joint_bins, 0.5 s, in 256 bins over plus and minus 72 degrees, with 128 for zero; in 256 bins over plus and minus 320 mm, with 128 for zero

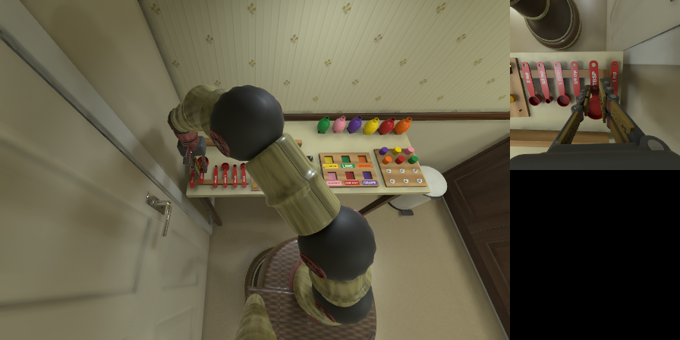R joints -48 27 26 81 5 50 36, 428 468 83, -11 -2 -99, -14 99 0, 17. Torso joints 255. Camera 41 205 866, 46 4 -89, 10 -100 0

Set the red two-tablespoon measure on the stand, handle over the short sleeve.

141 107 134 150 119 123 70 22 128
